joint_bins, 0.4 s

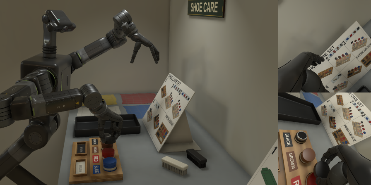R joints 108 98 -99 125 107 -60 -28, 346 -341 104, 0 0 -100, 62 79 0, 42, tips 15 17 125, 24 73 125, 5 74 125, -10 43 56, -22 42 51. L joints 122 18 -75 92 80 -102 72, 480 12 354, 0 0 -100, -100 0 0, 96, tips 15 12 123, 21 -106 124, 4 -106 125, -13 -107 122, -28 -104 102. Torso joints 233. Base. Camera 491 -1529 602, -2 97 -25, 100 2 0

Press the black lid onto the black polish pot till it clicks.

122 96 129 150 128 139 135 71 128 128 128 128 128 128 128 128 128 128 128 128 128 128 128 128 128 128 128 128 128 128 255 128 128 128 128 128 128 128 128 128 128 128 128 128 128 128 128 128 128 128
